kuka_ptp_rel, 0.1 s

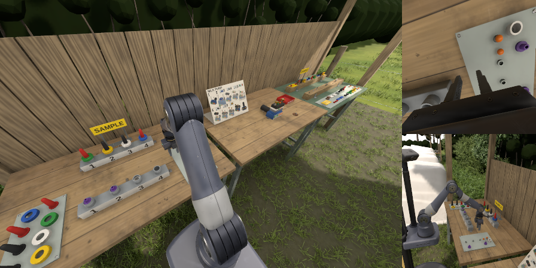R joints 6 47 78 0 55 -6, 562 -50 932, 0 0 -100, -1 -100 0, 36. Torso joints 546. Base. Camera 12 108 1579, 62 -41 -67, -55 -84 0

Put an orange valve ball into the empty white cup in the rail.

PTP_REL {A1 1.95, A2 1.35, A3 -1.56, A4 0.00, A5 0.20, A6 -1.95}
